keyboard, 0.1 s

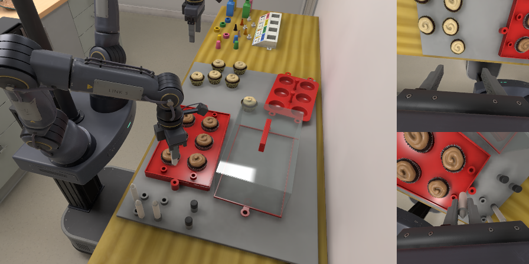R -70 648 540, 0 100 -1, 37 -1 -93, 17. L -11 539 1042, 0 100 0, -26 0 -97, 75. Base. Camera 800, 0 72 69, 100 0 0

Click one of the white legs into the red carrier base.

R> d3 w23 x17
